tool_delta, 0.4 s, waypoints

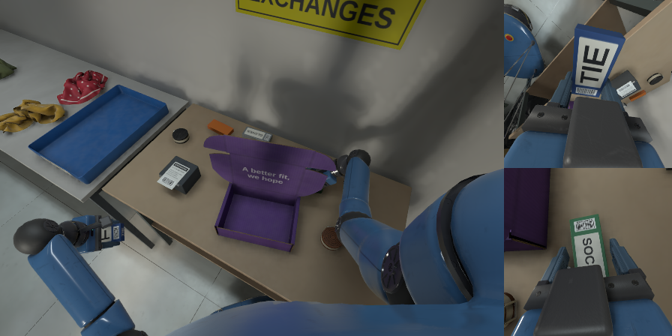R 223 806 513, -69 72 8, 12 1 99, 79. L -430 698 250, 15 92 36, -18 -33 93, 54. Base. Camera 848, 0 81 58, 100 0 0

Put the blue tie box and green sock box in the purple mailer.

R494501526500500500494 L501500499500500500497 B500500501
